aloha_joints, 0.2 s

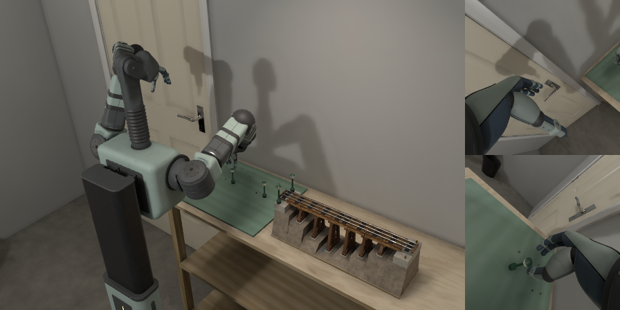R joints 109 -2 25 72 -12 -21 -59, 566 34 962, 1 1 -100, 32 95 1, 34, tips 12 16 104, 20 63 105, 5 62 105, -9 34 55. L joints 161 -14 -54 100 -58 -28 6, 482 328 1309, 0 0 -100, -100 0 0, 81, tips 13 10 103, 18 -89 104, 3 -89 105, -11 -90 102. Torso joints 824. Base. Camera -814 -1076 2092, 67 53 -52, 60 -80 -6
[2.817, -0.237, -0.938, 1.744, -1.007, -0.493, 0.109, 1.00, 0.013, 0.010, 0.103, 0.018, -0.089, 0.104, 0.003, -0.089, 0.105, -0.011, -0.090, 0.102, 1.905, -0.029, 0.428, 1.259, -0.204, -0.362, -1.036, 0.42, 0.012, 0.016, 0.104, 0.020, 0.063, 0.105, 0.005, 0.062, 0.105, -0.009, 0.034, 0.055, 0.824, 0.000, 0.000, 0.000]

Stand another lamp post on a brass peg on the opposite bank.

[2.817, -0.237, -0.937, 1.744, -1.007, -0.493, 0.110, 1.00, 0.013, 0.010, 0.103, 0.018, -0.089, 0.104, 0.003, -0.089, 0.105, -0.011, -0.090, 0.102, 1.879, -0.033, 0.422, 1.245, -0.209, -0.353, -1.044, 0.33, 0.012, 0.020, 0.104, 0.020, 0.058, 0.105, 0.005, 0.058, 0.105, -0.009, 0.034, 0.055, 0.824, 0.000, 0.000, 0.000]
